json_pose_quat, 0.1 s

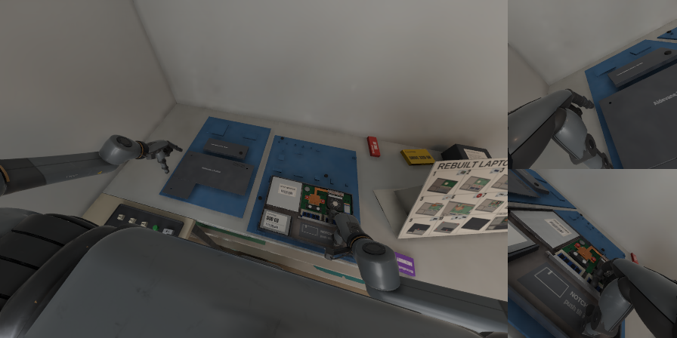R 334 -208 28, 6 0 -100, 100 8 6, 18, tips 17 22 108, 26 71 109, 6 44 75, -13 40 67. L 449 480 45, 3 -18 -98, -99 -10 -2, 71, tips 17 13 122, 29 -104 124, 6 -44 75, -13 -40 67. Base. Head 15 57. Camera 118 19 642, 53 15 -84, 27 -96 0
{"right": {"position": [0.334, -0.208, 0.028], "rotation": [0.020, 0.678, 0.735, 0.020], "gripper": 0.018, "thumb": [0.017, 0.022, 0.108], "index": [0.026, 0.071, 0.109], "middle": [0.006, 0.044, 0.075], "ring": [-0.013, 0.040, 0.067]}, "left": {"position": [0.449, 0.480, 0.045], "rotation": [0.057, 0.737, -0.669, 0.074], "gripper": 0.071, "thumb": [0.017, 0.013, 0.122], "index": [0.029, -0.104, 0.124], "middle": [0.006, -0.044, 0.075], "ring": [-0.013, -0.040, 0.067]}, "base": [0.000, 0.000, 0.000], "head": [0.270, 0.990]}

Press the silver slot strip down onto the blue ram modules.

{"right": {"gripper": 0.017, "index": [0.026, 0.068, 0.108]}, "left": {"gripper": 0.070, "index": [0.029, -0.106, 0.124]}, "head": [0.272, 0.990]}
